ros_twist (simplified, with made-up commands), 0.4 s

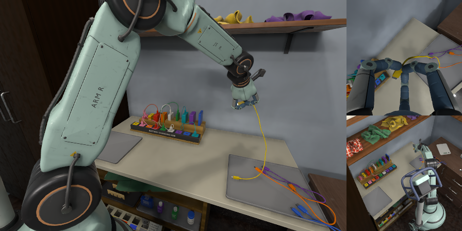R 568 -341 326, 63 -25 -74, -77 -30 -56, 5, tips 0 -15 132, 1 2 132, -12 8 132. Base. Camera -149 -291 551, 85 35 -40, 38 -93 0

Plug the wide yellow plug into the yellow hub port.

twist: {linear: {x: 0.017, y: 0.098, z: 0.060}, angular: {x: -0.17, y: -0.14, z: 0.18}}
gripper: {position: 0.000}
thumb: {thumb_x: 0.000, thumb_y: 0.000, thumb_z: 0.000}
index: {index_x: 0.000, index_y: 0.000, index_z: 0.000}
middle: {middle_x: 0.000, middle_y: 0.000, middle_z: 0.000}
cmd_vel: {linear: {x: 0.000, y: 0.000}, angular: {z: 0.000}}
